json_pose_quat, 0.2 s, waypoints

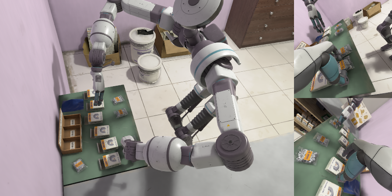R 664 -75 882, 23 -3 -97, 13 99 0, 76, tips 21 10 154, 30 107 155, 5 107 155. L 565 313 807, 1 0 -100, -12 99 0, 28, tips 24 -25 136, 24 -91 138, 8 -54 91. Base. Camera 724 993 2036, -23 -63 -74, -95 31 3
{"right": {"position": [0.664, -0.075, 0.882], "rotation": [0.116, 0.063, 0.991, -0.010], "gripper": 0.076, "thumb": [0.021, 0.010, 0.154], "index": [0.030, 0.107, 0.155], "middle": [0.005, 0.107, 0.155]}, "left": {"position": [0.565, 0.313, 0.807], "rotation": [0.005, -0.058, 0.998, 0.001], "gripper": 0.028, "thumb": [0.024, -0.025, 0.136], "index": [0.024, -0.091, 0.138], "middle": [0.008, -0.054, 0.091]}, "base": [0.000, 0.000, 0.000]}

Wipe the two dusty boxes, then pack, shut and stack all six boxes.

{"right": {"position": [0.664, -0.075, 0.881], "gripper": 0.077, "thumb": [0.022, 0.010, 0.154], "middle": [0.005, 0.107, 0.154]}, "left": {"position": [0.565, 0.313, 0.801], "gripper": 0.027, "thumb": [0.024, -0.027, 0.135], "index": [0.024, -0.090, 0.137], "middle": [0.008, -0.054, 0.090]}}
